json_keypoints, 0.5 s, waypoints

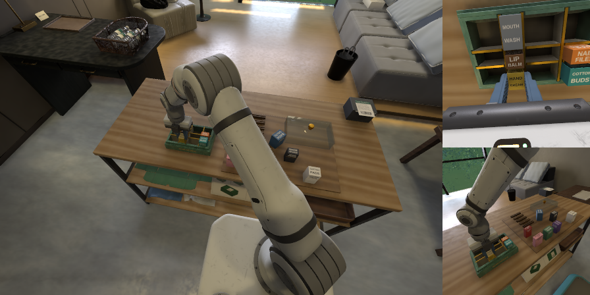R 501 446 77, 1 0 -100, -1 -100 0, 26. Base. Camera -5 163 770, 56 11 -82, 19 -98 0
{"arm": {"points": [499.9, 445.8, 197.0, 501.4, 469.4, 77.1, 500.8, 422.9, 77.0]}, "base": [0.0, 0.0, 0.000]}

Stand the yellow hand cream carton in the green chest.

{"arm": {"points": [500.1, 445.9, 196.8, 501.5, 476.9, 76.8, 500.8, 415.5, 76.7]}, "base": [-0.1, 0.0, 0.000]}
